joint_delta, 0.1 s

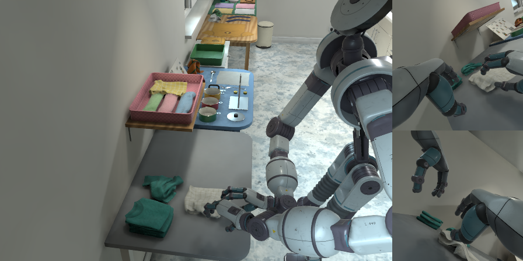R joints 42 4 -99 86 -74 -94 100, 489 251 818, 91 3 -42, 42 2 91, 45, tips 21 26 153, 30 91 155, 6 91 154. L joints -12 79 -13 115 45 3 21, 511 383 863, 34 -28 -90, -80 42 -44, 69, tips 21 -13 153, 30 -103 154, 5 -103 154. Torso joints 536. Base. Camera 456 1285 1892, 13 -82 -56, -99 -15 -1

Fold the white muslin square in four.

R505511501520515517491496t500503500i500497500m500499500 L583518411493489510520490t500493500i500505500m500505500 B500500500
